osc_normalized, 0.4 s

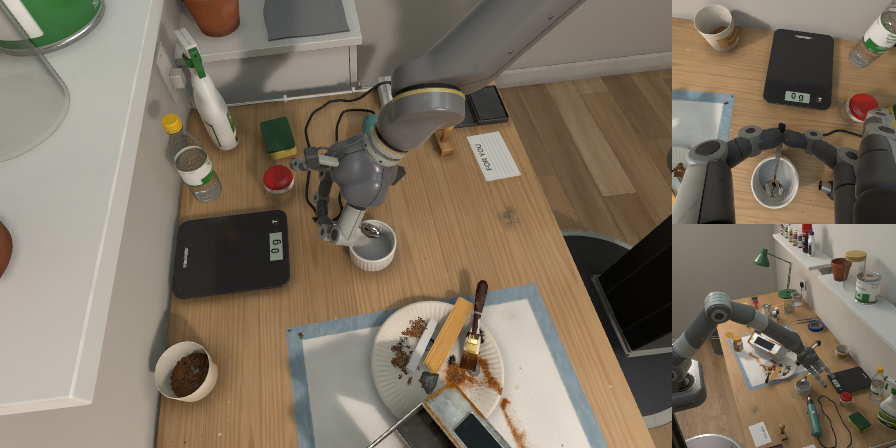R 749 -46 136, 55 5 -83, 9 -100 0, 0, tips 0 -15 158, 30 112 168, 0 8 159, -30 113 167. Camera 730 333 742, -1 -52 -86, -99 11 -5

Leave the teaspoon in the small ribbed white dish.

[-0.012, 0.012, -0.083, 0.001, 0.028, 0.055, 1.00, 0.000, 0.000, 0.000, 0.000, 0.000, 0.000, 0.000, 0.000, 0.000, 0.000, 0.000, 0.000]
